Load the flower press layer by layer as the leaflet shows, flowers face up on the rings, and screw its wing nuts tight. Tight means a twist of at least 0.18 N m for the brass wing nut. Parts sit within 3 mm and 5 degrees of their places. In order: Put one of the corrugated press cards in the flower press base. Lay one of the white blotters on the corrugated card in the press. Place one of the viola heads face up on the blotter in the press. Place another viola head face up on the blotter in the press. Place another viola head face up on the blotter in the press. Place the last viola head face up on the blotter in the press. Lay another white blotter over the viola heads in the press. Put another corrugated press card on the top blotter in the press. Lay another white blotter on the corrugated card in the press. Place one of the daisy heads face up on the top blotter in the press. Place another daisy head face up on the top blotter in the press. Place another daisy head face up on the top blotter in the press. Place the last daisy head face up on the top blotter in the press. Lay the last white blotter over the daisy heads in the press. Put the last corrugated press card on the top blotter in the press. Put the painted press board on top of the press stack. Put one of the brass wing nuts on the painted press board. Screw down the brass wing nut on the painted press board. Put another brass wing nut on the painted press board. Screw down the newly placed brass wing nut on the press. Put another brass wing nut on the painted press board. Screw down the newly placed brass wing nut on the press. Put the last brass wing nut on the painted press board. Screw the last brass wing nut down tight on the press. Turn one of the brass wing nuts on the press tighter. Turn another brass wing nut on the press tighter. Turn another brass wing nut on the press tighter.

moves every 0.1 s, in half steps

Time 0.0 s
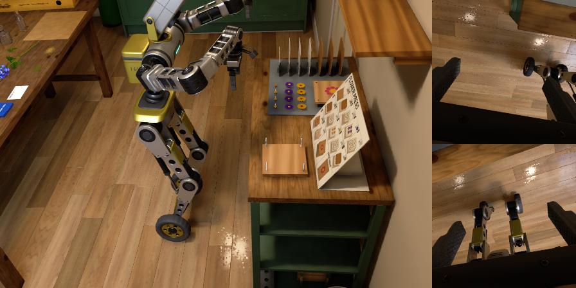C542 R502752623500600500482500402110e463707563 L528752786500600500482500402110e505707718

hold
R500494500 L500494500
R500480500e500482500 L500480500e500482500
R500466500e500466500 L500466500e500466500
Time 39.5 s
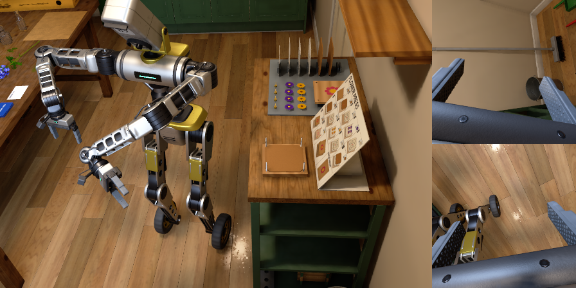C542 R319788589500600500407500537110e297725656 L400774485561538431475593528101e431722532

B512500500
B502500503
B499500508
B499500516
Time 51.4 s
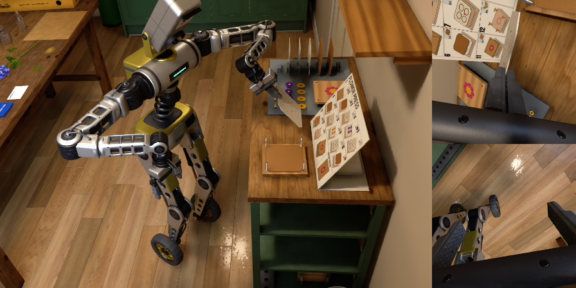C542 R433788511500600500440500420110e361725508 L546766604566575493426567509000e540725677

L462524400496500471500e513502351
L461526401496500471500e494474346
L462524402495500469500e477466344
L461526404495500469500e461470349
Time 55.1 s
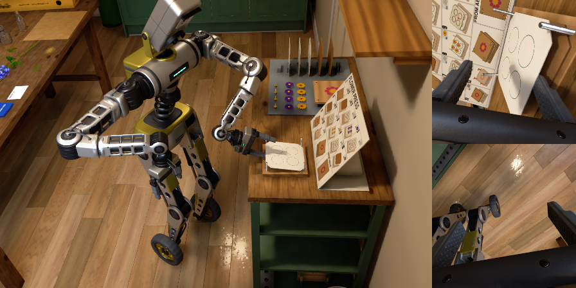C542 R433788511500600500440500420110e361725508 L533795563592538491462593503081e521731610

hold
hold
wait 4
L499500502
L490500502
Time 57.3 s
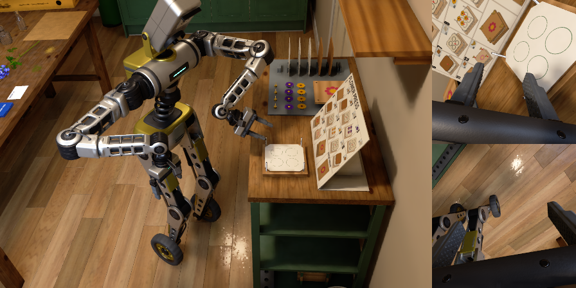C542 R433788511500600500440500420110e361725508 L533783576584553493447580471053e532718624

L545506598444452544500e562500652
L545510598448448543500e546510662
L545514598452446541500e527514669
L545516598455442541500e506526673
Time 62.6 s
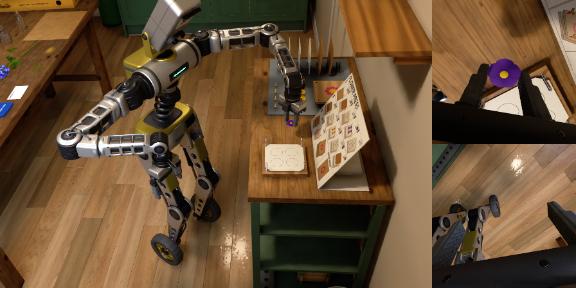C542 R433788511500600500440500420110e361725508 L558794599500600501562501422040e542725667

L489496396e501500403
L487496395
L487496395498498499500
L487496395
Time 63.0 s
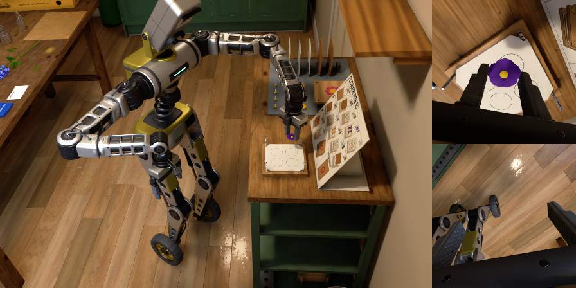C542 R433788511500600500440500420110e361725508 L555793573500600501563501422040e540725645

L489500399
L490522410
L491546427500498500500
L497560458
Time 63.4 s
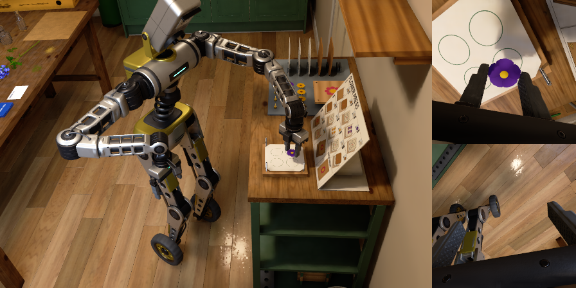C542 R433788511500600500440500420110e361725508 L553799555499600501564501423040e531731623

L500560487498500499500
L503538503
L502514501
hold
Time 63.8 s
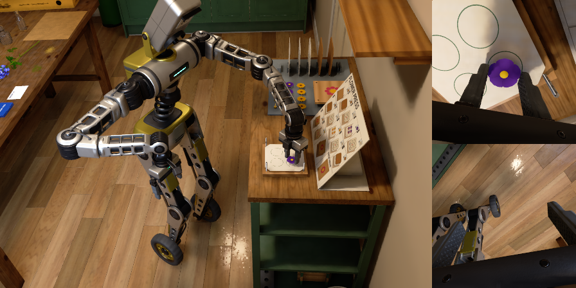C542 R433788511500600500440500420110e361725508 L553806554500600501564500423040e529735620

hold
L503506500
L503512500
L500514500
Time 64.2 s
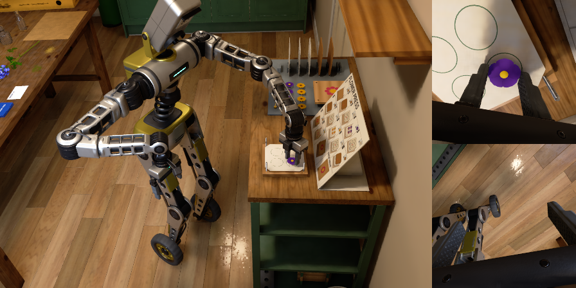C542 R433788511500600500440500420110e361725508 L554807554500600501564500423040e529736620

L500512500
hold
hold
L500500500
hold
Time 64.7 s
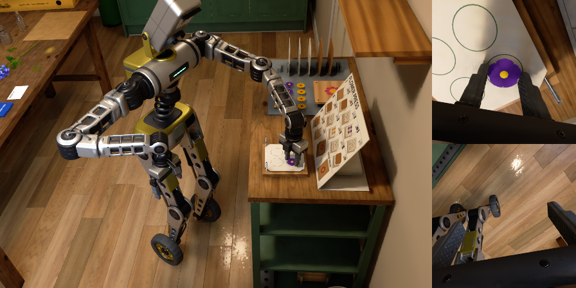C542 R433788511500600500440500420110e361725508 L553808554500600501564500423040e528737620

L500500500500500500512
hold
hold
hold
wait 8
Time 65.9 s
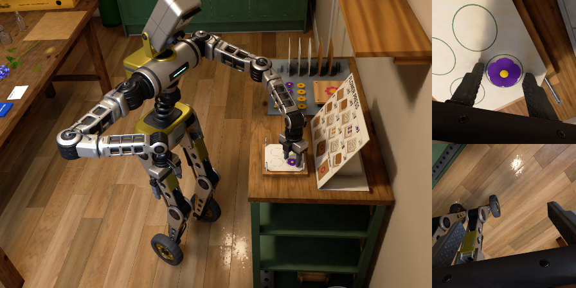C542 R433788511500600500440500420110e361725508 L553808554500600501564500423052e528737620

hold
hold
hold
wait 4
L502468501e508476506
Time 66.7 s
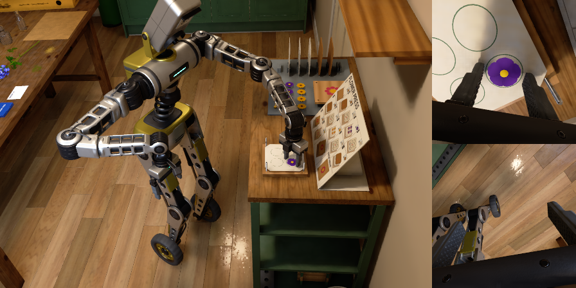C542 R433788511500600500440500420110e361725508 L553808554500600501564500423052e528737620

L502436510500506500500e520456520
L506430539500532500500
L509448573502560501500
L512472597500578503500
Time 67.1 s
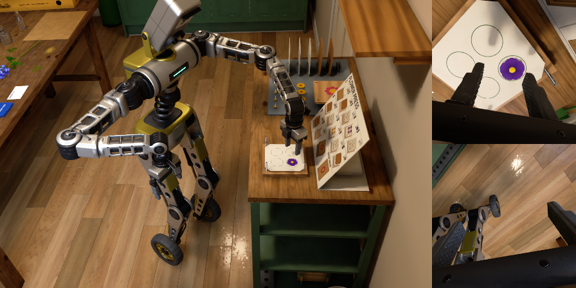C542 R433788511500600500440500420110e361725508 L555796562501600501545500411052e535728631

L513494608500588503500
L514504614500592500500e528490615
L514508614500594500500e518490609
L514508614502594501500e508494609
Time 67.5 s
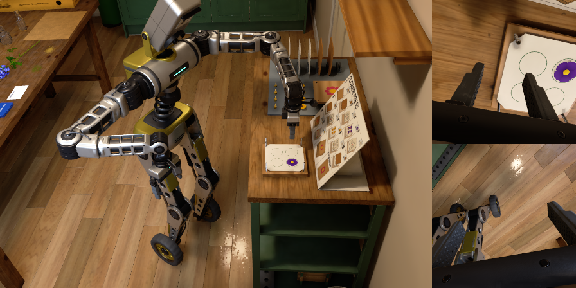C542 R433788511500600500440500420110e361725508 L557795586501600500479500402052e542726655

L514508614502592501500e500496602
L512506613502592501500
L513504611502592501500
L515506612502592501500
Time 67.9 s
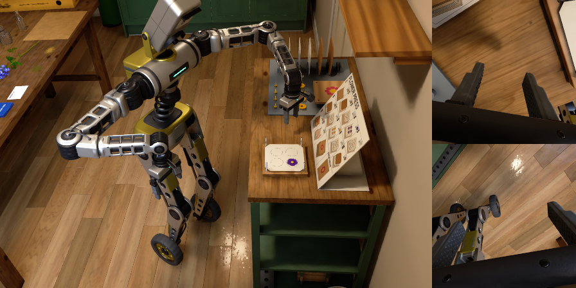C542 R433788511500600500440500420110e361725508 L560796608500600500427500432052e540726678

L513506611502594501500
L513506611500594500500
L513506611500592500500
L515506612502592501500
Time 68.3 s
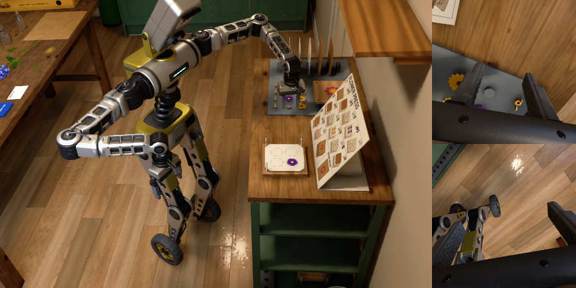C542 R433788511500600500440500420110e361725508 L563798635500600499400500503052e532726698

L513506611502594501500
L513506611500594500500
L512508607501588498500
L511522583501568498500
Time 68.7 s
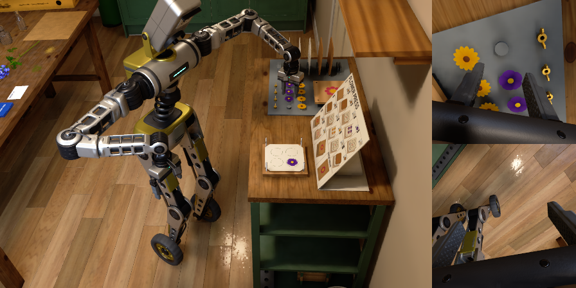C542 R433788511500600500440500420110e361725508 L565799656500600500419500559052e521726713

L507534553500546500500
L503524524500522500500
L502508507
L500500500
